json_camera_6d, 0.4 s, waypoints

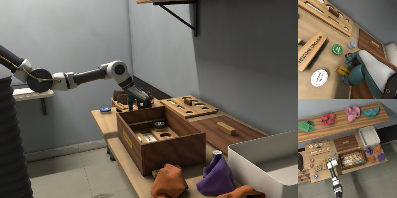R -45 66 1295, -8 96 26, 99 5 14, 39, tips 15 20 124, 24 74 125, 6 74 125, -10 40 66, -22 39 60. Base. Camera 476, -6 -96 -27
{"arm": {"position": [-0.045, 0.066, 1.295], "rotation": [-0.123, -0.266, 0.956, 0.989, 0.045, 0.140], "gripper": 0.039, "thumb": [0.015, 0.020, 0.124], "index": [0.024, 0.074, 0.125], "middle": [0.006, 0.074, 0.125], "ring": [-0.010, 0.040, 0.066], "little": [-0.022, 0.039, 0.060]}, "base": [0.000, 0.000, 0.000]}

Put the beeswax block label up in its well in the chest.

{"arm": {"position": [-0.044, 0.095, 1.304], "rotation": [-0.123, -0.265, 0.956, 0.989, 0.043, 0.139], "gripper": 0.040, "thumb": [0.015, 0.020, 0.124], "index": [0.024, 0.074, 0.125], "middle": [0.006, 0.074, 0.125], "ring": [-0.010, 0.040, 0.065], "little": [-0.021, 0.039, 0.059]}, "base": [0.000, 0.000, 0.000]}
